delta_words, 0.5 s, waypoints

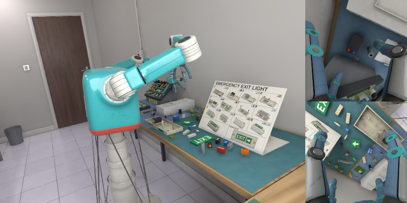R 136 180 1179, 0 100 0, -31 0 95, 126, tips 0 -73 123, 72 0 123, 0 72 123, -72 0 123. L 148 367 1706, 7 100 3, 9 2 -100, 85, tips 0 49 122, 90 0 114, 0 -49 123, -96 0 109. Base. Camera 486, -3 25 97, 99 11 0

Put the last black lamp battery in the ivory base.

R right 0 L down 26 away 1 tipaway 0 open 1t500500501i503500497m500499500r500500500 B500500500
